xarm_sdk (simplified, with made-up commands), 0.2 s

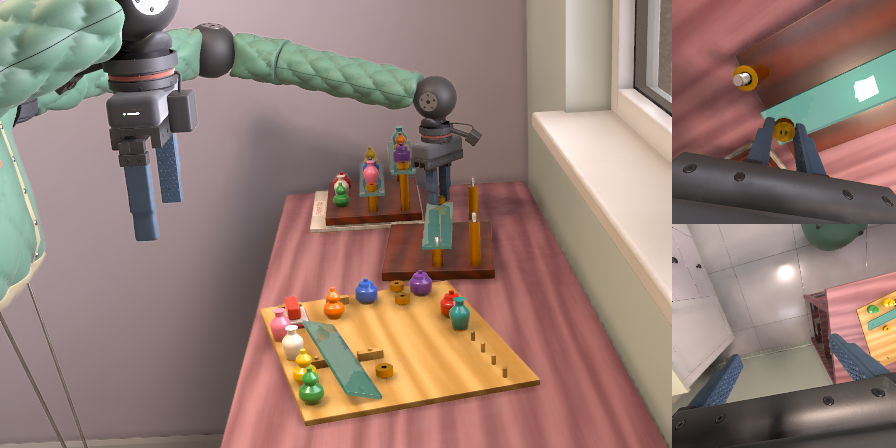R 524 -525 1180, 0 0 -100, 0 100 0, 110. L 846 546 847, 0 0 -100, -69 -72 0, 25. Base. Camera 755 -1461 1463, -6 95 -31, 100 4 -7
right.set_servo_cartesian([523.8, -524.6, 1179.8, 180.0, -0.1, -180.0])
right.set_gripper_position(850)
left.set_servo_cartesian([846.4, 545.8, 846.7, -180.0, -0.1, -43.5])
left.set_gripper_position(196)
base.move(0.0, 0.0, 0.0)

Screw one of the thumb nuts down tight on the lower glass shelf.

right.set_servo_cartesian([523.7, -524.9, 1179.8, 179.9, -0.1, -180.0])
left.set_servo_cartesian([846.2, 545.8, 847.3, -180.0, 0.0, -68.0])
left.set_gripper_position(61)
